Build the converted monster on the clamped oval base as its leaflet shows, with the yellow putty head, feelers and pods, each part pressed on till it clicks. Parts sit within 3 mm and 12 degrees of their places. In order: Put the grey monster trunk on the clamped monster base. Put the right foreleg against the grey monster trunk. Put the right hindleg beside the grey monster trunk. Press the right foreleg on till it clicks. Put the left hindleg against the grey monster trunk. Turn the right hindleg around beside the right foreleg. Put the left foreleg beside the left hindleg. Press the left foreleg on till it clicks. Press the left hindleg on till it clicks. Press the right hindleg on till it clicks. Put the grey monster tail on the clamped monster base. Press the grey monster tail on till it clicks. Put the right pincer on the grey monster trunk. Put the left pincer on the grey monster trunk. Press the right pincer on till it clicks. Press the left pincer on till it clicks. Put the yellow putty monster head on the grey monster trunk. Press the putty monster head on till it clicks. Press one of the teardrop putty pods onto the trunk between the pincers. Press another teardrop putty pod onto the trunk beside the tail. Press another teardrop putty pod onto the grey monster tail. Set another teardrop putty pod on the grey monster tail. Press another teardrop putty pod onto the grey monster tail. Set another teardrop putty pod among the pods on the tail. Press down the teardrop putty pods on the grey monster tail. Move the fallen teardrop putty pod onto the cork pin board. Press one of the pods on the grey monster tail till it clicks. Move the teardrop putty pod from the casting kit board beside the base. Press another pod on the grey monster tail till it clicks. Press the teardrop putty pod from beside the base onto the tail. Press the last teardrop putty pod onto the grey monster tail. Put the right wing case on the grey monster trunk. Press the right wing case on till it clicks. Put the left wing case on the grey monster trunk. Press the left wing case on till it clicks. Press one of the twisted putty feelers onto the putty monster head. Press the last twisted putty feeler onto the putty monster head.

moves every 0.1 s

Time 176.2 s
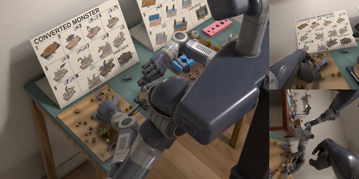C547 R510798536419546462509446416007t515531625i515563626m506543574r490540566l479539560e608795538 L482828528502581558579534449020t515478624i515430626m507456570r490460563l478461557e490783408

L501495499
L501491500
L500487500
L500479499e493494500
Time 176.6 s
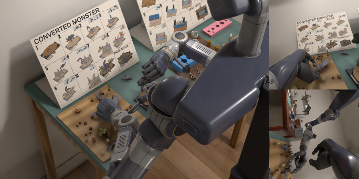C547 R510798536419546462509446416007t515531625i515563626m506543574r490540566l479539560e608795538 L482824528502581558579534449020t515478624i515430626m507456570r490460562l478461557e488781408

R501499499499500499500 L501469499e489491500
L502471499499501499500e486490501
L502482500499502498500e486490502
L503491500499502497500
